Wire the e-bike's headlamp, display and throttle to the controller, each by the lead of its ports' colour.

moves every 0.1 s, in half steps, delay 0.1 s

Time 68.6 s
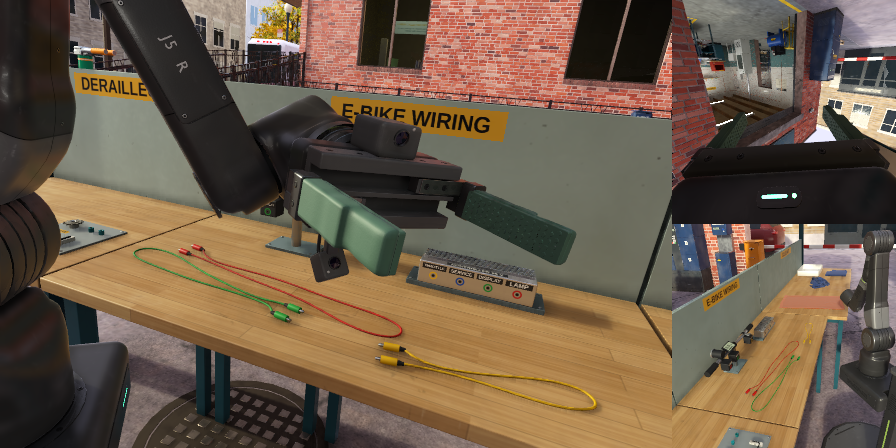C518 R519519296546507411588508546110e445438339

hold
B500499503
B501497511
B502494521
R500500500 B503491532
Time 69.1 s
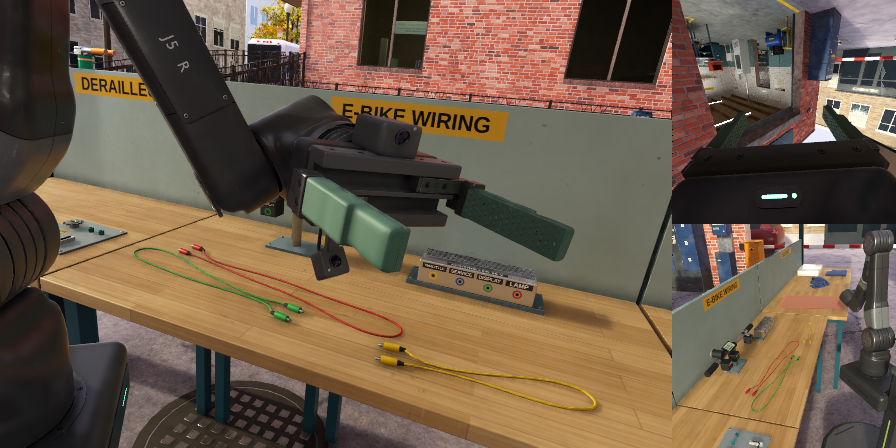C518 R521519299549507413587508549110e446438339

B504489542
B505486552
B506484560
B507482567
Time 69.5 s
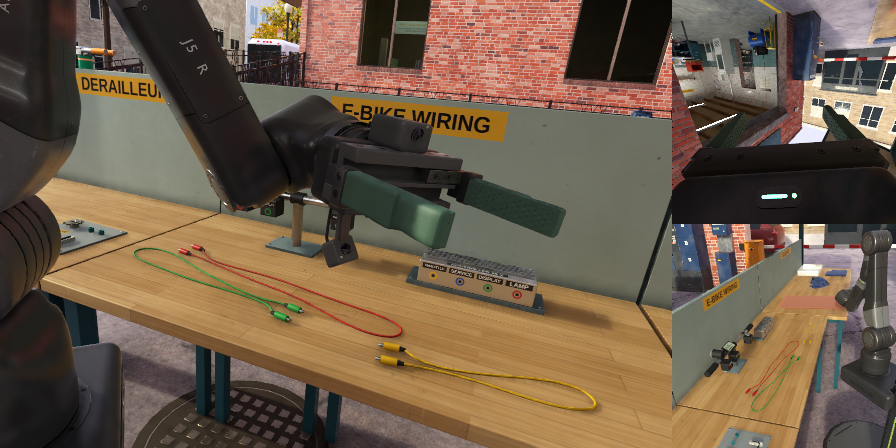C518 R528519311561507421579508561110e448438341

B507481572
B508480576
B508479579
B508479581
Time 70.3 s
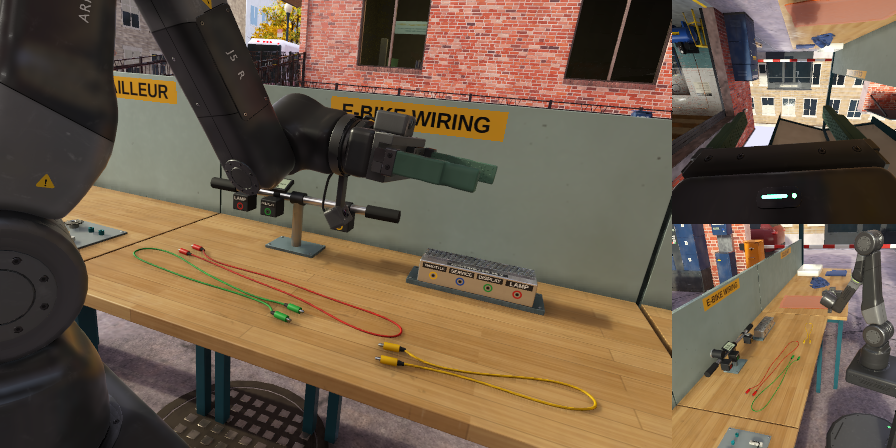C518 R538519356590507456543508590110e454438347

B507483565
B505485558
B504487549
B504489540
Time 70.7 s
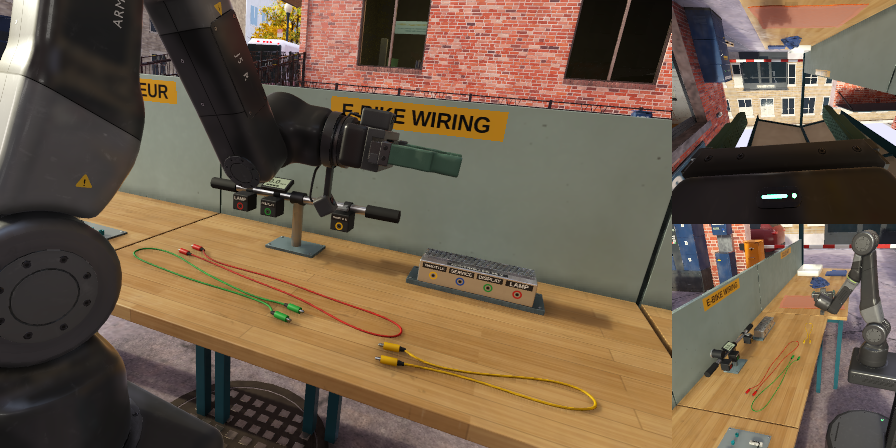C518 R537519374596507473527508596110e455438350

B503492530
B502495519
B501498508
hold
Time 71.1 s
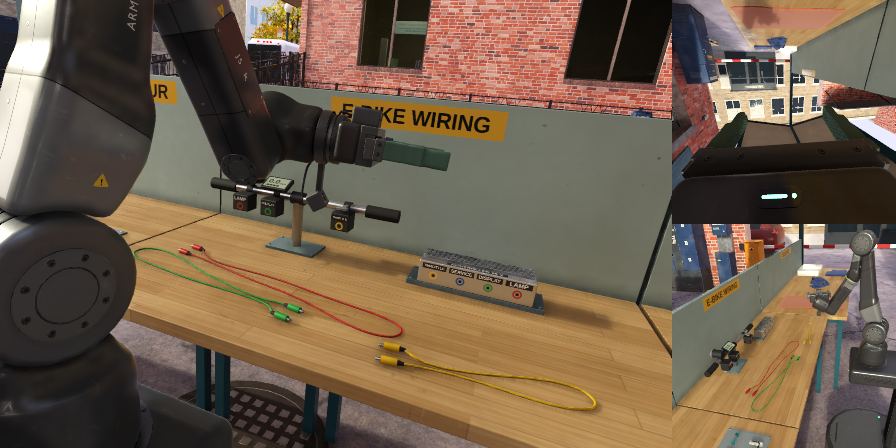C518 R535519380597507479521508598110e455438351

hold
hold
R499506498
R500516500e500518500
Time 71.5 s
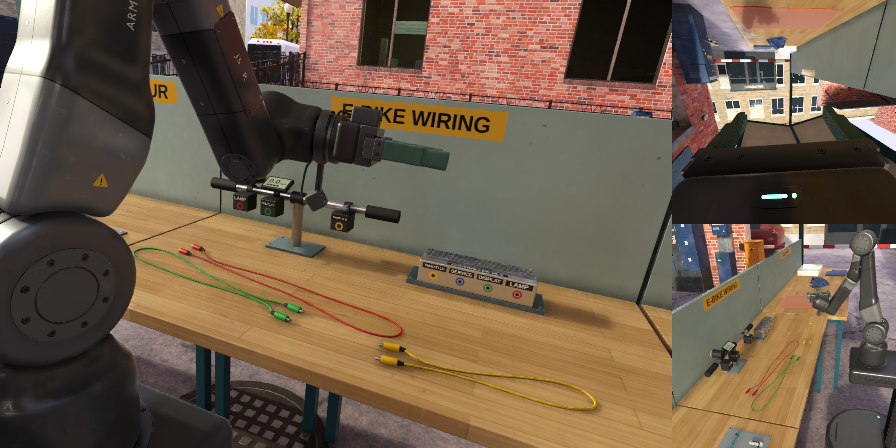C518 R535520380597507479521508598110e456438351

R500530500e498532496
R497540499e499542498
R497548499e505544506
R500552500e507546510
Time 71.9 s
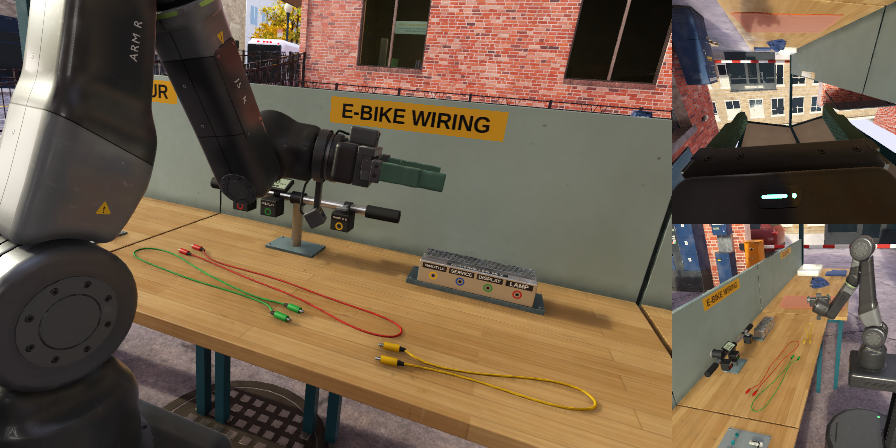C518 R535528380597507479521508598110e456446352

R500546500e504544505
R499542498e501542502
R499538498e498540496
R500538500e498540496
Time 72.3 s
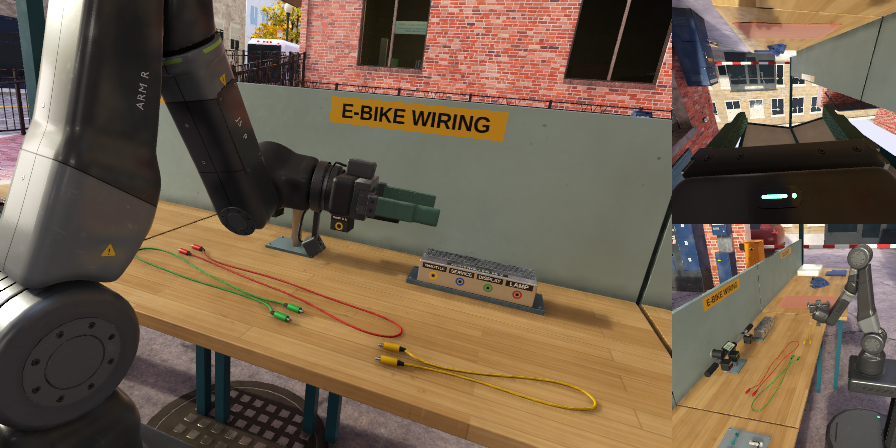C518 R535538380597507479521508597110e457455353

R498540501e499542498
R498544501e501544502
R499542498e500542500
R499540498e500540500
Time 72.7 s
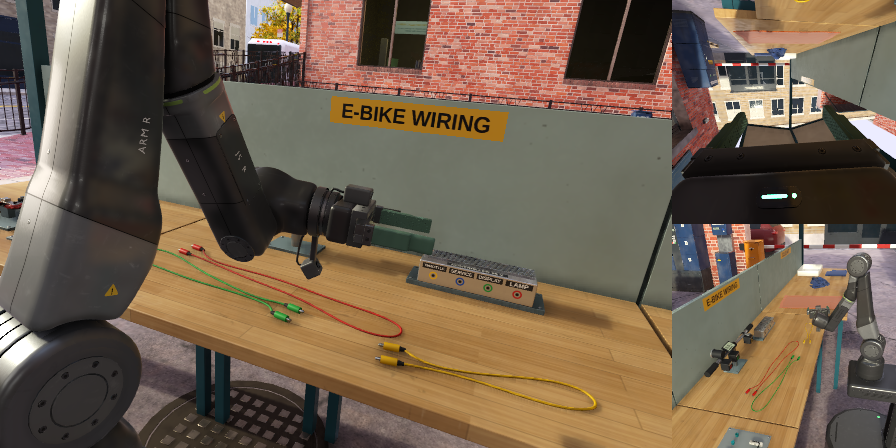C518 R535546380597507479521508597110e456464353

R499538498e499540498
R500538500e499540498
R500538500e498540496
R498532501e494540492
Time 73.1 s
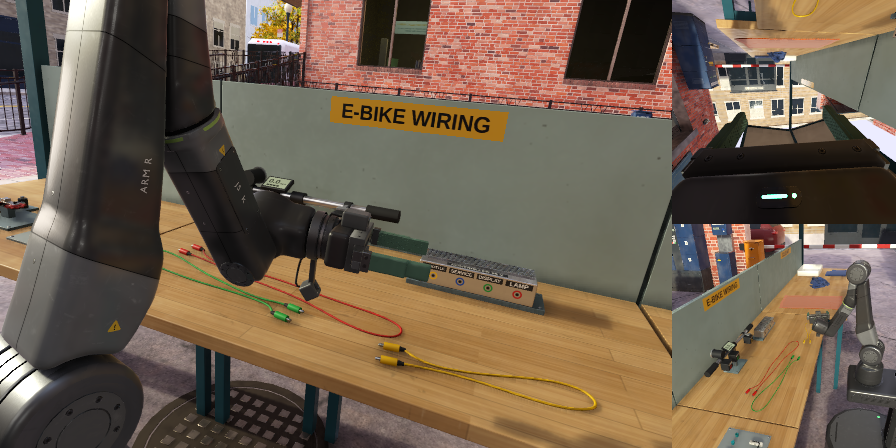C518 R535555380597507479521508598110e456473353

R498520501e490530489
hold
R499500498
hold
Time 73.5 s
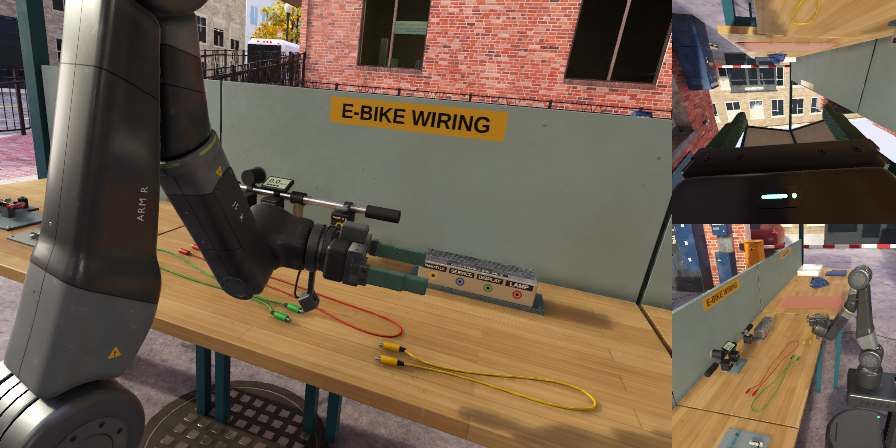C518 R535557380597507479521508598110e455477351

hold
hold
R485504516502498504460
R468508535503494507460
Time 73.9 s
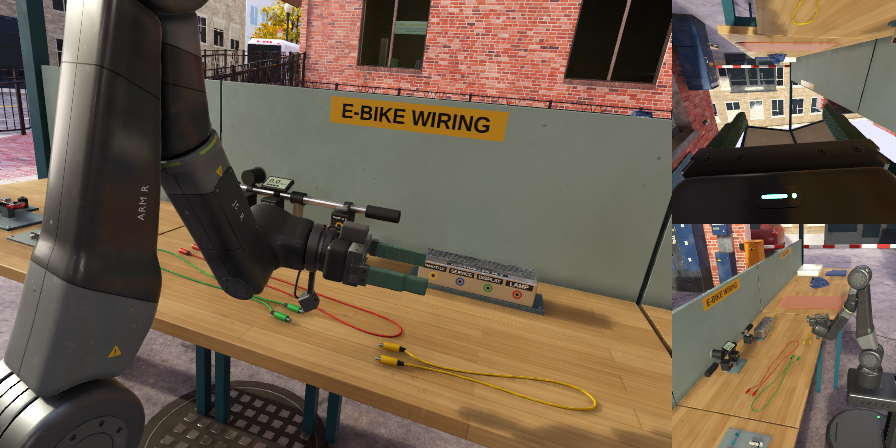C518 R534558381597508479520508598110e455476351

R451510556505490511460
R440514570507488515500
R429516579508488518500
R424518584508488523460
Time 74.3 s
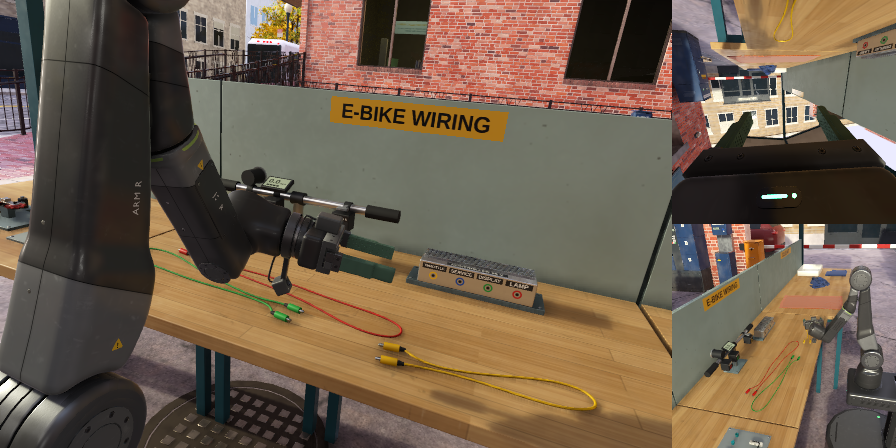C518 R522561395597519488512505599071e448476353

R425520586509490524461
R424522584512492525500
R424522584513494527500
R422522585512496530500
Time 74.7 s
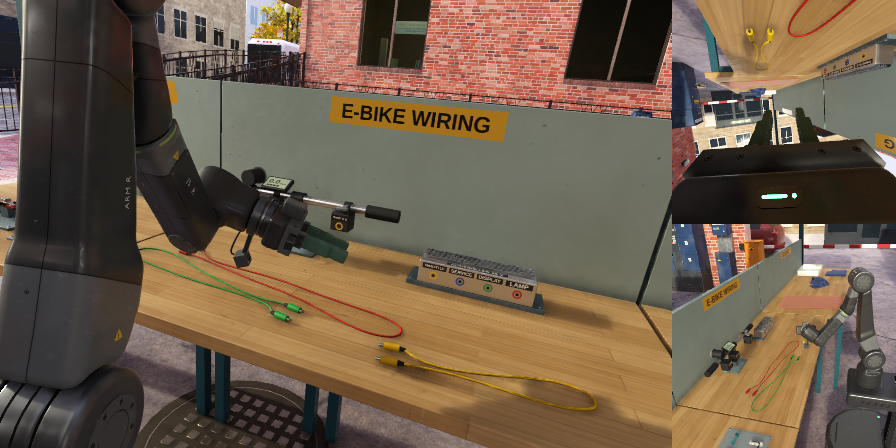C518 R505565414593537496505498600032e442477356

R422524583513498533500
R422524583514500535500
R422526583513502538500
R421526581515504542500
